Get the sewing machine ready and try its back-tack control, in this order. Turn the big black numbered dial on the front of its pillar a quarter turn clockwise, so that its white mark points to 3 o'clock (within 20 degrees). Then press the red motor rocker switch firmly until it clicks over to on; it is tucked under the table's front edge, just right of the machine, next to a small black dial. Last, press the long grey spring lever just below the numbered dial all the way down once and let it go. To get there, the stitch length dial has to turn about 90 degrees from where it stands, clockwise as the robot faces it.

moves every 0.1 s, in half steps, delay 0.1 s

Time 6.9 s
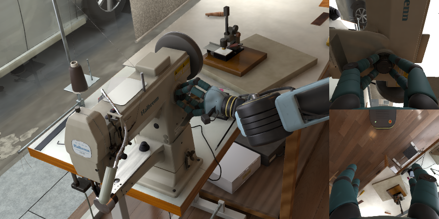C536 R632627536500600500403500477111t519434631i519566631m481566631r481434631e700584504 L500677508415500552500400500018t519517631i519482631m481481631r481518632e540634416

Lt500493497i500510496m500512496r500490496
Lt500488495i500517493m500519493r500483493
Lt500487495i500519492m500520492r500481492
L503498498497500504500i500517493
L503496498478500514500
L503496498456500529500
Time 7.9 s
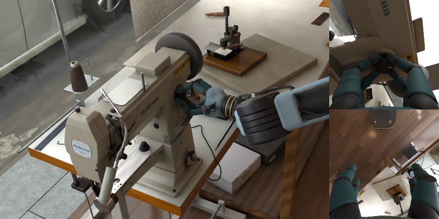C536 R632627536500600500403500477111t519434631i519566631m481566631r481434631e700584504 L499677509415500552522410537013t519514630i519485630m481484630r481516631e540633417

L503498498385500573500
L503498498390500570500
L503498498408500558500
L503498496434500541500
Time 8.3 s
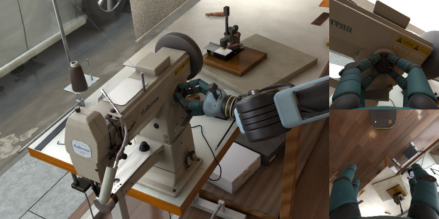C536 R632627536500600500403500477111t519434631i519566631m481566631r481434631e700584504 L499677509415500552550470581014t519514630i519485630m481484630r481516631e540632418

L503498496462500523500
hold
hold
L503498498
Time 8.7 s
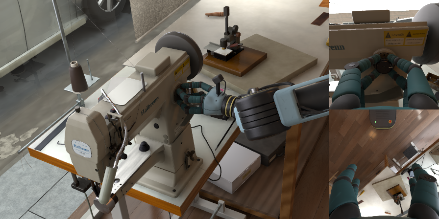C536 R632627537500600500403500477111t519434631i519566631m481566631r481434631e700584504 L499677509415500552552505585014t519514630i519485630m481484630r481516631e540632418

hold
Lt499492497i500513495m500513495r500486494
Lt500497499i500504498m500505498r500495498
Lt500501500i500499500m500499500r500501500
Lt500503500i500497500m500497500r500503500
Lt500505500i500496500m500495500r500505500
Lt499509500i500492500m500492500r500508500
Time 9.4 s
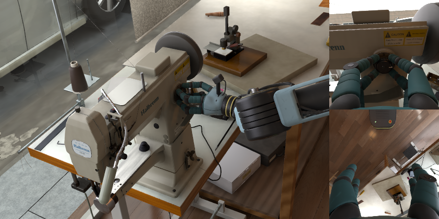C536 R632627536500600500403500477111t519434631i519566631m481566631r481434631e700584504 L500677509415500552552505585019t519517630i519482630m481481631r481519631e540632418

Lt499509500i500492500m500493500r500506500
Lt499505500i500495500m500497500r500503500
L503496498i500499500
L510496492
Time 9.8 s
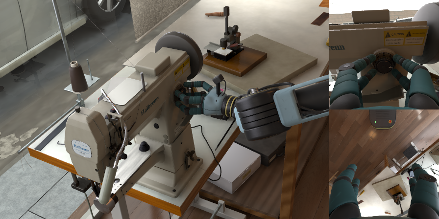C536 R632627536500600500403500477111t519434631i519566631m481566631r481434631e700584503 L500677509415500552552505585035t518526631i519475631m481475631r481525631e540632418

L518498488
L539500480
L560502476
L587510479501502502500
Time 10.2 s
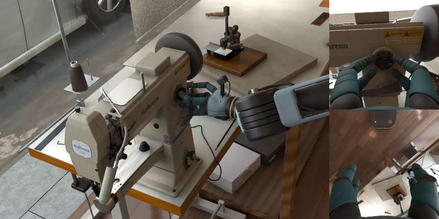C536 R632627536500600500403500477111t519434631i519566631m481566631r481434631e700584504 L504677506415500552552505585034t518526631i519475631m481475631r481525631e540632417

L605522488503506501500
L611540510503508498500
L604552531503510498500e526558547
L594564553503512498500
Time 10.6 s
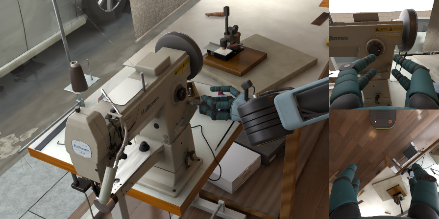C536 R632626536500600500403500477111t519434631i519566631m481566631r481434631e700584504 L521682506417500555555504583034t518526631i519475631m481475631r481525631e541635418

L584568565503512498500
L575572573503512498500
L568572577503510498500
L561572581501508497500
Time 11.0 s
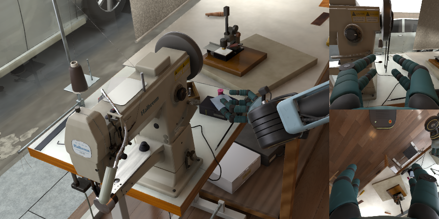C536 R632627536500600500403500477111t519434631i519566631m481566631r481434631e700584503 L534695518420499560560501580034t518526631i519475631m481475631r481525631e548648429

L556570581501506497500
L543558570
L532542553
L518522529499502498500
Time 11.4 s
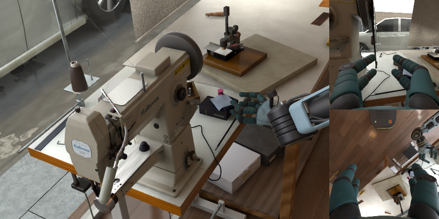C536 R632627537500600500403500477111t519434631i519566631m481566631r481434631e700584503 L543706532422499563563500578034t518526631i519475631m481475631r481525631e561658441

hold
hold
hold
hold
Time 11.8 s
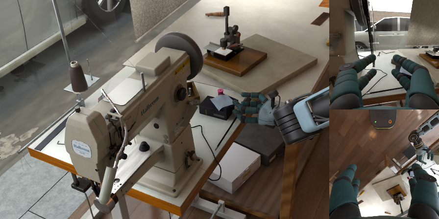C536 R632626536500600500403500477111t519434631i519566631m481566631r481434631e700584503 L545708534422500563563500578034t518526631i519475631m481475631r481525631e565660445

Lt500499501i500500501
Lt500487501i500502503m500502503r500497502
Lt500472502i500506506m500506506r500494506
L502498499t500456495i500510507m500511508r500494508
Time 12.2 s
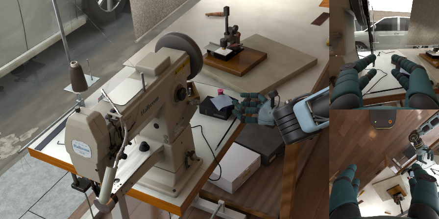C536 R632627536500600500403500477111t519434631i519566631m481566631r481434631e700584503 L545709534423500563563500577027t518519632i519476632m481476632r481524632e565660445

Lt500451485i500514505m500512506r500488506
Lt500467486i500509503m500510503
Li500510501r500492501
Lt500486490i500512500r500497500
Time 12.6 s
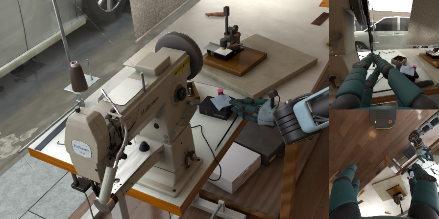C536 R632627536500600500403500477111t519434631i519566631m481566631r481434631e700584503 L544709534423500563563500577000t518482630i519472641m481487640r481514639e565660445

Lt498493494i500514498m500502498r500498498
Lt493501498i500518490m500503490r500498491
Lt487512501i500516476m500499477r500500477
Lt488515501i500515469m500499470r500500470
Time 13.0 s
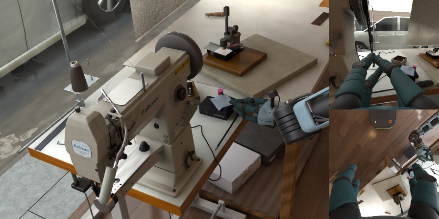C536 R632627536500600500403500477111t519434631i519566631m481566631r481434631e700584503 L544709535423500563563500577000t514485630i519475638m481492635r481509635e565660445

Lt491514501i500507475m500495477r500504477
Li500501483r500504487
Lt497505500i500498494
Lt498502501i500498497m500498497r500502497
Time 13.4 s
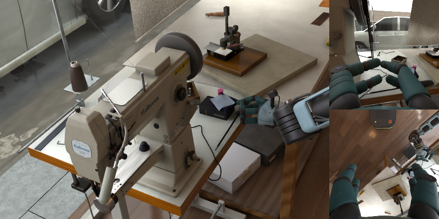C536 R632627536500600500403500477111t519434631i519566631m481566631r481434631e700584503 L544709534423500563563500577000t503500631i519486610m481488609r481512609e565660445

Li500501497m500499497r500501497
R503504496 L503502498t499499500i500501497
R503512496e497514499 L503510498t499499500r500500498e502512503
R503522498e497526499 L503522498m500500499e501524502
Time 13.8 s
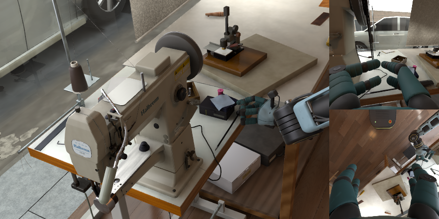C536 R632627536500600500403500477111t519434631i519566631m481566631r481434631e700584503 L545709534423500563563500577000t502501632i519486607m481487606r481513606e565660445

R503534498e497538499 L502532499t499499500i500501499e498536501
R503542498e497548499 L502540499e501544502
R503552498e498554501 L502550499e504550503
R503560498e499558503 L502560499e509556504
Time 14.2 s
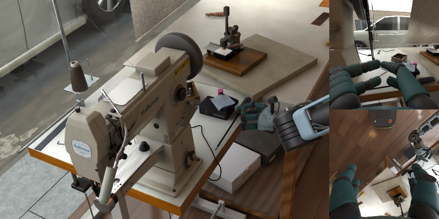C536 R632633536500600500403500477111t519434631i519566631m481566631r481434631e700590503 L545715534423500563563500577000t501500632i519487606m481487605r481513605e565665445

R503560498e499558503 L502560499e509556504
R503558498e499556503 L503558498e506556503
R503554498e498556501 L503552496e503554501
R503552496e498554501 L503550496e501552502
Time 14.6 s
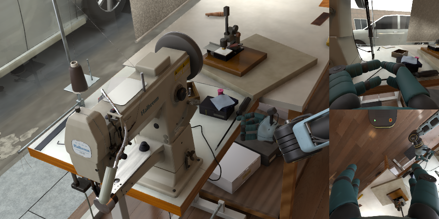C536 R632644536500600500403500477111t519434631i519566631m481566631r481434631e701599504 L545726535423500563563500577000t501500632i519487606m481487605r481513605e567675445

R503548496e497552499 L501546497e501550502
R503550496e498552501 L502548499e502550503
R503548498e497552499 L502546499e501550502
R503550498e498554501 L502550499e504552503
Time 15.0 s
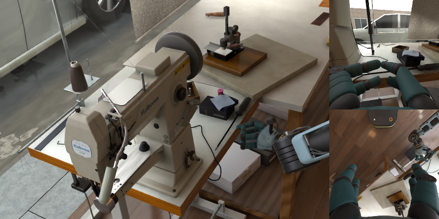C536 R632653536500600500403500477111t519434631i519566631m481566631r481434631e701608504 L544735534423500563563500577000t501500632i519487606m481487605r481513605e566684445

R503548498e498552501 L502548499e501550502
R503548498e497552499 L503548498e501550502
R503550498e497552499 L503548498e501552502
R503548498e497554499 L502546499e500552500
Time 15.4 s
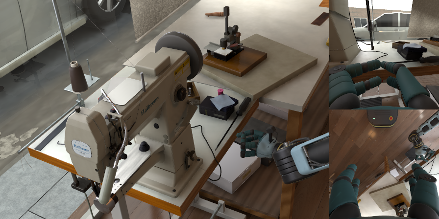C536 R632662536500600500403500477111t519434631i519566631m481566631r481434631e701617504 L545744534423500563563500577000t501500632i519487606m481487605r481513605e567693445

R503550498e498554501 L502548499e501552502
R503552498e498554501 L502550499e503552501
R503552498e498554501 L502552499e504552503
R503552498e498554501 L502550499e503552501
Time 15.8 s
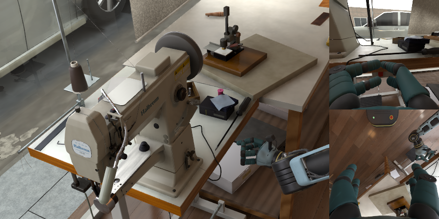C536 R632671536500600500403500477111t519434631i519566631m481566631r481434631e701626504 L545753534423500563563500577000t501500632i519487606m481487605r481513605e566702445

R503548498e497552499 L502548499e501550502
R503550496e497552499 L503548498e501552502
R503550496e497554499 L501548497e500552500
R503552496e497556499 L501550497e501552502
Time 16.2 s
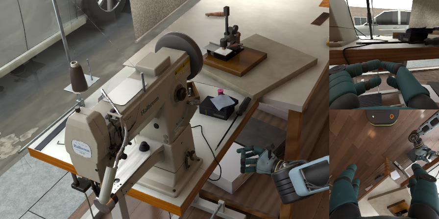C536 R632680536500600500403500477111t519434631i519566631m481566631r481434631e701635504 L545762534423500563563500577000t501500632i519487606m481487605r481513605e567711445

R502550499e497556499 L502550499e501552502
R502550499e497554499 L502550499e501552502
R503546498e497552499 L502544499e497550499
R503538498e496548497 L502536499e492546498
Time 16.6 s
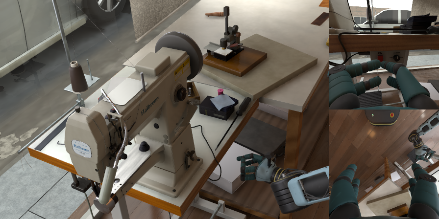C536 R632689536500600500403500477111t519434631i519566631m481566631r481434631e700645504 L545771534423500563563500577000t501500632i519487606m481487605r481513605e566720445

R503526498e496536497 L502524499e495536498
R502514499e495522498 L502514499e497520499
hold
R503502498
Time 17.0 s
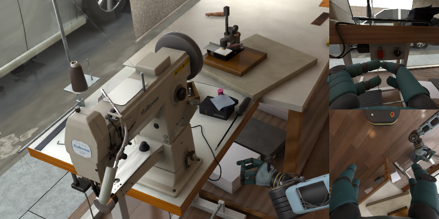C536 R632694536500600500403500477111t519434631i519566631m481566631r481434631e700651503 L544776534423500563563500577000t501500632i519487606m481487605r481513605e565727445

hold
hold
hold
L486498508
L469498517
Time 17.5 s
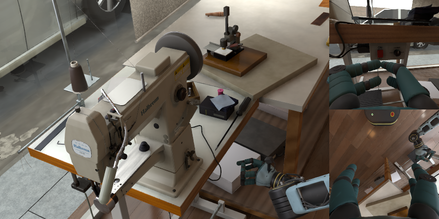C536 R632694536500600500403500477111t519434631i519566631m481566631r481434631e700652503 L544776534423500563563500577000t501500632i519487606m481487605r481513605e565727445

L447498532
L434500539
L438500537
L448498531
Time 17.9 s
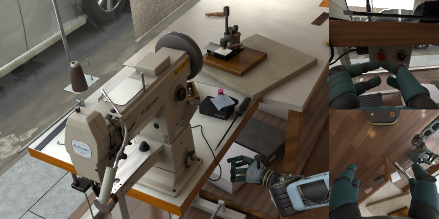C536 R632694536500600500403500477111t519434631i519566631m481566631r481434631e700652503 L535776540422499563563500578000t501500632i519487606m481487605r481513605e567726448

L462498523
L471496518
L479498512
L484498509
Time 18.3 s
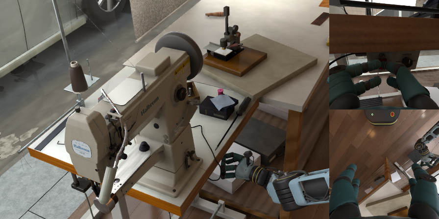C536 R632694536500600500403500477111t519434631i519566631m481566631r481434631e700652503 L528776544422500563563500578000t501500632i519487606m481487605r481513605e569725452

L488498507
L490496506
L490498506
Lt500501501
